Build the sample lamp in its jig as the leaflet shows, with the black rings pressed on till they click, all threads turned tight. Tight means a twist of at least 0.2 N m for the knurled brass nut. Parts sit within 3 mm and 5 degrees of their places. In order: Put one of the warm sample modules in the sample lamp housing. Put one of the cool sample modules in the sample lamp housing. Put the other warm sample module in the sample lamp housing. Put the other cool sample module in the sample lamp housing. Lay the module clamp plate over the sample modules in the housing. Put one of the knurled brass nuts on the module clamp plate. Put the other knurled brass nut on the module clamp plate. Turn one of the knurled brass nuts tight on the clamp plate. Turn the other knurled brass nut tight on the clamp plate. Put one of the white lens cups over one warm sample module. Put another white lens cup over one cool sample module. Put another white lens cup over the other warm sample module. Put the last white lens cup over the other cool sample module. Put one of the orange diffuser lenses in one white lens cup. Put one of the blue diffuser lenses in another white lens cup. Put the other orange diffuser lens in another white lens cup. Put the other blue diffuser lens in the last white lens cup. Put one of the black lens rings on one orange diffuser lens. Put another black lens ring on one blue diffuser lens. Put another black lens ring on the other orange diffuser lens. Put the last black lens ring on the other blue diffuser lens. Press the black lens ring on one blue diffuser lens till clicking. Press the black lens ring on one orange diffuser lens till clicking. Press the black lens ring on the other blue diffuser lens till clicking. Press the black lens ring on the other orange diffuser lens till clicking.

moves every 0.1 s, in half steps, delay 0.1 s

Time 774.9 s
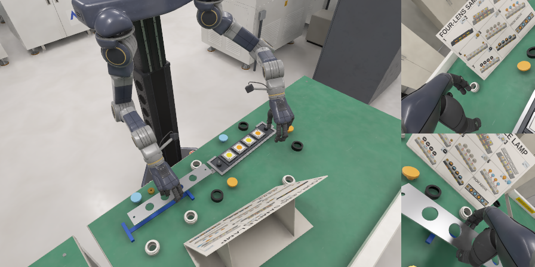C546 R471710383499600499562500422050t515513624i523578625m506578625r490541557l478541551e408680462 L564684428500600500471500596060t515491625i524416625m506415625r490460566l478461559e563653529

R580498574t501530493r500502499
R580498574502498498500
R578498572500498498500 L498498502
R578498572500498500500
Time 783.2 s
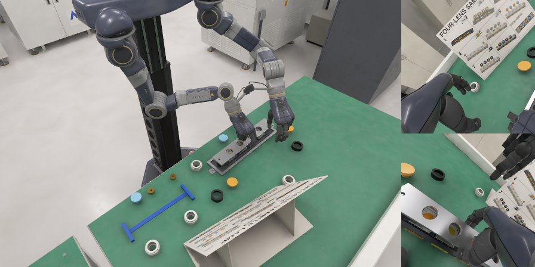C546 R540714447499600500567500426050t515516625i524581625m506581625r490542557l478542551e445679467 L565684429500600500471500596060t515491625i524416625m506415625r490460566l478461559e563653529

R496506500
R498506500
R498506500
R496504500
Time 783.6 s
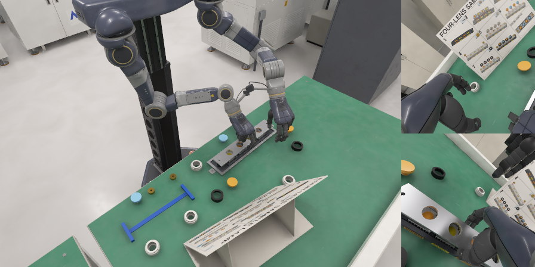C546 R540716446499600499567500426050t515516625i524581625m506581625r490542557l478542551e445680467 L565684429500600500471500596060t515491625i524416625m506415625r490460566l478461559e563653529

R496502500
hold
hold
hold
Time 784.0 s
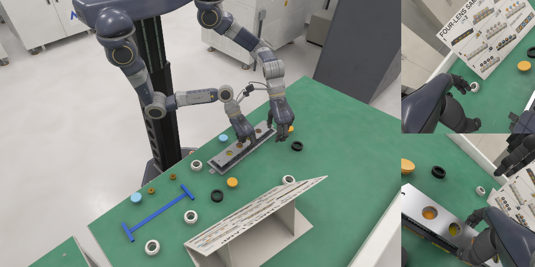C546 R540716446499600499567500426050t515516625i524581625m506581625r490542557l478542551e444680467 L565684429500600500471500596060t515491625i524416625m506415625r490460566l478461559e563653529

R498502500t503530492r500501499
R498506500
R498508500
R498506500
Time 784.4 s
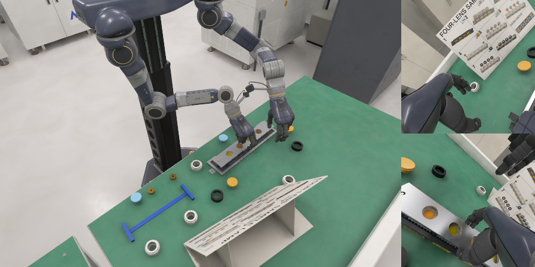C546 R540718446499600499567500426050t516516624i524581625m506581626r490543556l478542551e444680467 L565684429500600500471500596060t515491625i524416625m506415625r490460566l478461559e563653529

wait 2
R496498500
hold
R498498500t502522495i499488498m499488497
R498498500t500508499i500496500m500496499
Rt500499500i500501500m500501500
Rt500499500i500503500m500503500
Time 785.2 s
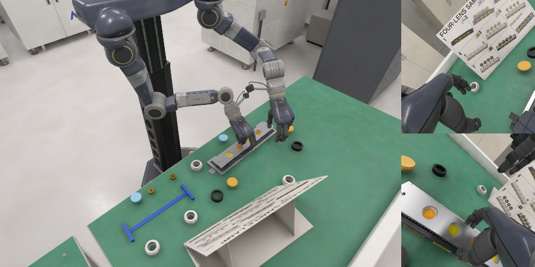C546 R540719446499600499567500426052t516515624i524581625m506581625r490543556l478542551e444680467 L565684429500600500471500596060t515491625i524416625m506415625r490460566l478461559e563653529

Rt500498500i500504500m500503500
Rt500497500i500504500m500504500
Rt500493500r500498504l500499502
Rt500495500i499500500m500501500r500499503l501498505
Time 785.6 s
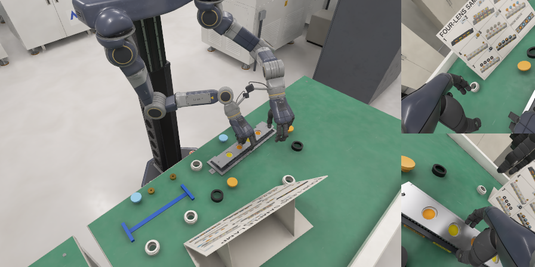C546 R540718446499600499567500426059t516512624i524586625m506586625r490543556l478542551e444680467 L565684429500600500471500596060t515491625i524416625m506415625r490460566l478461559e563653529

R498496500t500495500i500501500m500501500r500498507l500499504
R498478500t500498500
R494458498r500500504l500500502
R484444492500496500500r500500502
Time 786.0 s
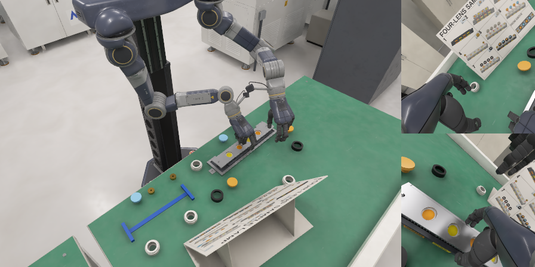C546 R540715446499600499567500426066t516506625i524587625m506587625r490540563l478540556e445680467 L565684429500600500471500596060t515491625i524416625m506415625r490460566l478461559e563653529

R469440481500494500500r500500502l500500502
R447450461500492500500l500500502
R426466446500492500500 L494500498t500496500i500505500m500504500
R416478440500492500500r500500501 L478504495t500489500i500511500m500511500
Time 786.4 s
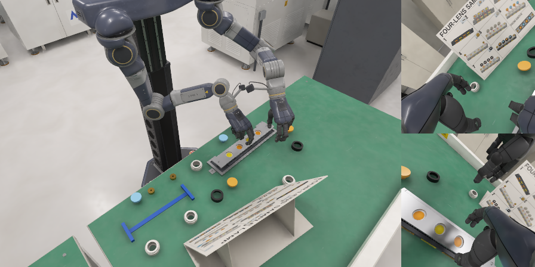C546 R532704440500600499570500429066t516506625i524587625m506587625r490540565l478540558e437681464 L565684429499600500471500596060t515491625i524416625m506416625r490460566l478461559e563653529

R414484440500492500500 L458508491500502500500t500495500i500503500m500502500
R414486440500492500500 L440514488500506500500i500502500m500502500
R414488440500492500500l501499501 L426520486500508500500t500497500i500504500m500504500
R414490440500492500500 L413522482500508498500i500505500m500505500e485514472
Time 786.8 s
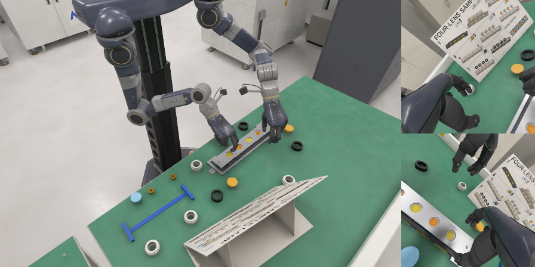C546 R513700427500600499575500434066t516506625i524587625m506587625r490540566l478540559e422683459 L555687426499600500473500596048t515485625i524422625m506421625r490460566l478461559e560656526

R414492440500490500500 L405524481500510500500t500496500m500504500e485514466
R414494438500490502500 L401526479500510500500t500494499i500503500m500503500e481516463
R416496438500492500500e448490501 L401526479500510500500t500486497i499507499m500506498r500500497l501500498e479516459
R416496440500492500500 L403524481500510500500t500497500i500501500m500501500r501500500l501500500e477516457
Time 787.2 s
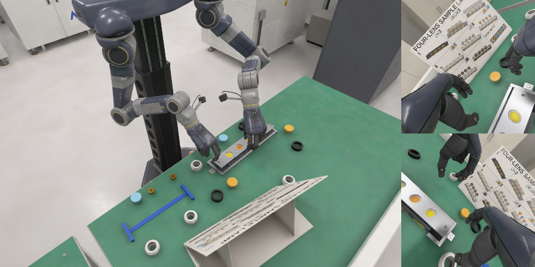C546 R494699413500600500579500439066t516506625i524587625m506587625r490540566l479539560e408680459 L534692422500600500481500598036t516478624i524428625m506427625r490460566l478461559e556660518

R416496440500492500500 L403526481500510500500t499504501i500498501m500498501r500500501e475514455
R414498440500492500500 L403526481500510500500e473512453
R416500440500492500500 L403526481498508500500i500498500l500500501e469510451
R416500440500492500500 L403526481498508500500
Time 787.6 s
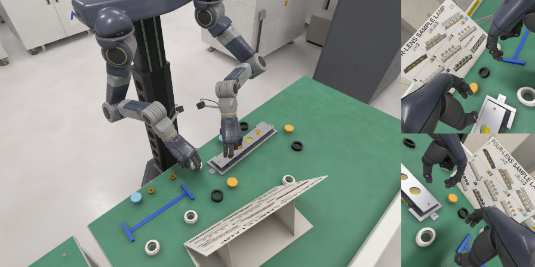C546 R475698399500600500583500444066t516506625i524587625m506587625r490540566l479539560e403679462 L512699417500600501488499599037t515479625i524427626m506427625r490460566l479461559e550662507

R418500442500492500500 L407526481500510500500
R437500456500492502500 L428518486500508500500
R455500469498494502500 L450512491498506500500
R465498477e544508491 L460510493498504502500
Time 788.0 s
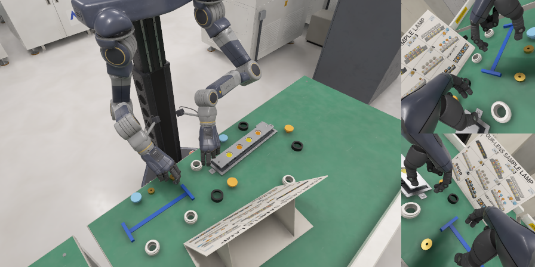C546 R459698387500600500586500449066t516506625i524587625m506587625r490540566l479539560e413681463 L494703413500600501494499600038t515479625i524427625m506427626r490460566l479461560e543664498

R465500481500496500500e509502482 L460510493498504502500
R455502473500494500500e449492467 L448512491500506500500
R433502454500494502500e401476451 L424520486500508500500e467492453
R416500442500494500500 L409522482500508500500e457490449
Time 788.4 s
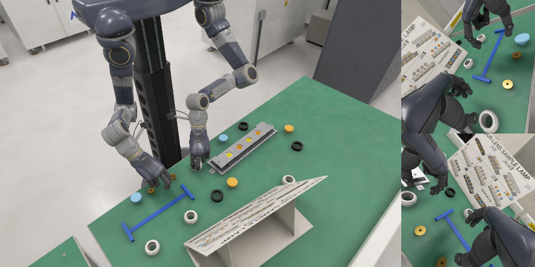C546 R450699381500600500588500453066t516506625i524587625m506587625r490540566l479539560e404679455 L484707410500600500498500600038t515480625i524427625m506427626r490460566l479461560e538663491

R412500438500492500500 L415522482498508500500e453492453
R420500442500492500500 L430518486498506500500
R429502450498492500500 L446514489498506500500
R439506460498494500500 L464508495
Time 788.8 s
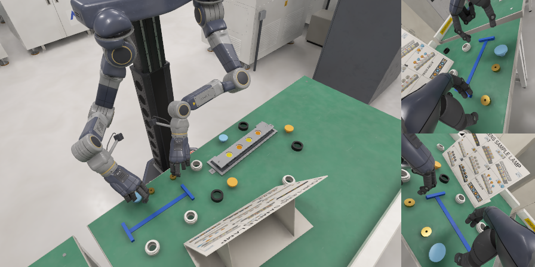C546 R432699367500600500591500458066t516506625i524587625m506587625r490540566l479539560e388671445 L466711406500600500504500600038t515480625i524427625m506427626r490460566l479461560e528661482

R453510469498496500500 L484502500
R469510481
R488506492500500500500
hold
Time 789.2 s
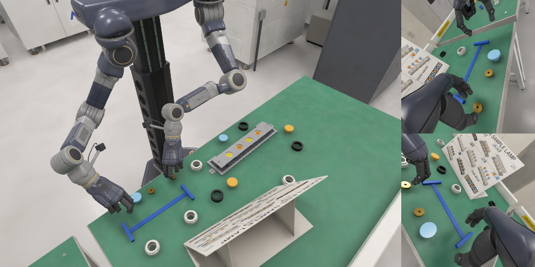C546 R423701361500600500592500461066t516506625i524587625m506587625r490540566l479539560e385668441 L463712405500600500505500600038t515480625i524427625m506427626r490460566l479461560e527661481

hold
R500498504
hold
hold
R502498506 L502500504
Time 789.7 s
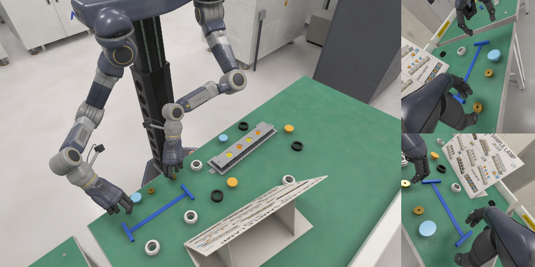C546 R423702361500600500592500461066t516506625i524587625m506587625r490540566l479539560e385668441 L463712406500600500505500600038t515480625i524427625m506427626r490460566l479461560e527661481

hold
hold
hold
L502512502
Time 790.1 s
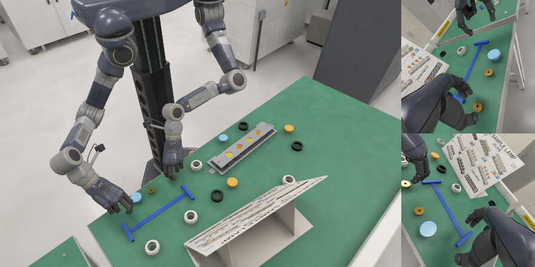C546 R423702361500600500592500461066t516506625i524587625m506587625r490540566l479539560e385669442 L463712406500600500505500600038t515480625i524427625m506427626r490460566l479461560e527661481

L504526502
L502534502
L502536502500500500500t500497500i500503500m500503500
L500530502t501493499m500503499r500500499l500500499
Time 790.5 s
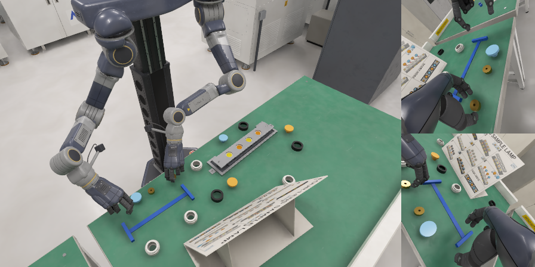C546 R423702361500600500592500460066t516506625i524587625m506587625r490540566l479539560e385669442 L463720406500600500505500600037t515479625i524427625m506427626r490460566l479461560e526663483

L500522502t500498500m500503500r501500500l501500500
L502512502500500500500m500501500r501500500l501500500
Lr500500501
Lr499500500
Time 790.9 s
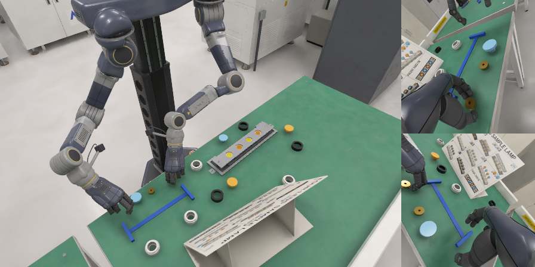C546 R423702361500600500592500461066t516506625i524587625m506587625r490540566l479539560e385669442 L463723406500600500505500600032t515477625i524430625m506430625r490460566l479461560e525664483

Lt500495500i500504500m500504500
Lt500494500i500505500m500505500
Lt500494500i500505500m500505500
Lt500495500i500505500m500505500
Lt500500499i500505500m500505500
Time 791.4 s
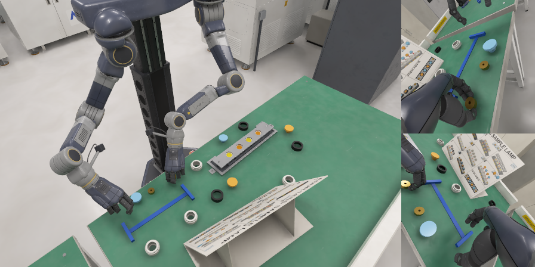C546 R423702361500600500592500461066t516506625i524587625m506587625r490540566l479539560e385669442 L463723406500600500505500600021t515471625i524435626m506435626r490460566l479461560e525664483

Lt500498500i500501500m500501500
Lt501490497i499504498m500503498r500500499l500500499
Lt502480495i499506498m500506497r500500497l500500497
Lt503476492i498510497m499509496
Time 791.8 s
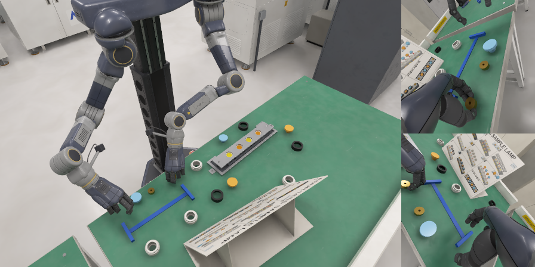C546 R423702361500600500592500461066t516506625i524587625m506587625r490540566l479539560e385669442 L464723406500600500505500600019t515470624i524435625m506437625r490460565l479461558e525664483

Lt502478493i498511497r500500497l501500497
Li498513496m499510496r500500497l501499498
Ll501499498
Lr500500497l500500498
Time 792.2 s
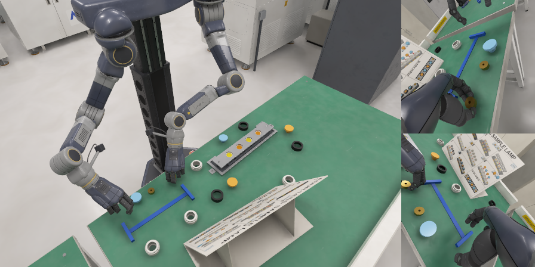C546 R423702361500600500592500461066t516506625i524587625m506587625r490540566l479539560e385669442 L463723406500600500505500600017t515469624i524435626m506437625r490460561l479460555e525664483

L500494502e504494494
L500476502r500499497l500500498e508490492
L502456504e512490494
L516446514e524494505
